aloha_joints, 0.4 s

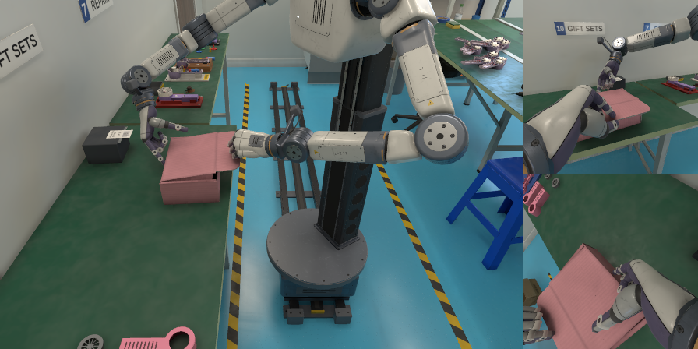R joints 51 31 -65 67 94 -66 39, 546 -86 102, -61 60 -51, 73 17 -67, 72, tips 16 -12 123, 15 106 124, 7 43 74, -10 40 66, -21 39 59. L joints 15 50 -63 113 40 -3 35, 385 29 109, 0 -72 -70, -82 40 -41, 0, tips 15 -37 125, 16 -56 126, 6 -43 74, -10 -40 66, -22 -39 59. Torso joints 810. Camera 779 826 671, -41 -69 -60, -86 51 0
[0.267, 0.874, -1.097, 1.976, 0.692, -0.061, 0.606, 0.00, 0.015, -0.037, 0.125, 0.016, -0.056, 0.126, 0.006, -0.043, 0.074, -0.010, -0.040, 0.066, -0.022, -0.039, 0.059, 0.892, 0.539, -1.132, 1.175, 1.636, -1.161, 0.674, 0.75, 0.016, -0.012, 0.123, 0.015, 0.106, 0.124, 0.007, 0.043, 0.074, -0.010, 0.040, 0.066, -0.021, 0.039, 0.059, 0.810]

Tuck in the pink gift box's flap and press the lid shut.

[0.265, 0.779, -1.218, 1.697, 0.581, 0.343, 0.540, 0.00, 0.015, -0.038, 0.124, 0.016, -0.055, 0.126, 0.006, -0.043, 0.074, -0.010, -0.040, 0.066, -0.021, -0.039, 0.059, 0.893, 0.536, -1.132, 1.167, 1.638, -1.163, 0.669, 0.74, 0.016, -0.012, 0.123, 0.015, 0.106, 0.124, 0.007, 0.043, 0.074, -0.010, 0.040, 0.066, -0.021, 0.039, 0.060, 0.810]
